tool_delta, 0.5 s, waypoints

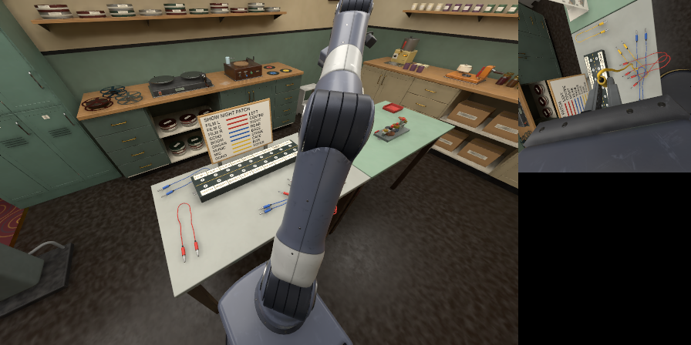R 249 224 643, 14 89 43, 54 30 -79, 13. Base. Head -31 45. Camera 762, 0 71 71, 100 0 0

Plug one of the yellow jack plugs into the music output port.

R500500500499500500488 B500500500
